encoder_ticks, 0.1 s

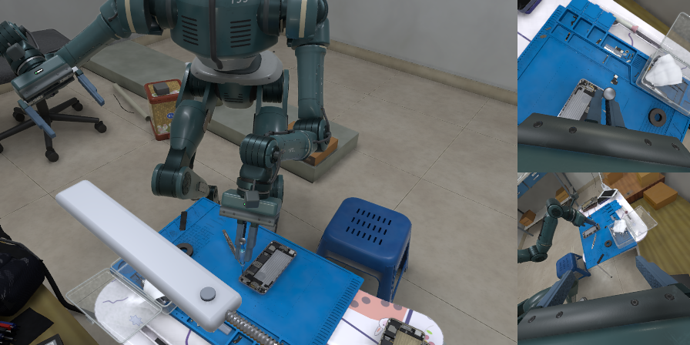R joints 21 51 3 117 -84 84 -13, 435 -238 755, 34 72 -60, 78 -57 -24, 110. L joints 33 7 -21 88 12 -88 12, 593 145 563, 49 -7 -87, -16 -99 -1, 9. Torso joints 99. Camera 1133 235 1196, -78 -9 -61, -13 99 2
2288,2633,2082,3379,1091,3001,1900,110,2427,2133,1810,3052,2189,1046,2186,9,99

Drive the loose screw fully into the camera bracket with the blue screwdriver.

2288,2633,2082,3379,1092,3001,1900,110,2428,2131,1809,3050,2187,1046,2188,0,99
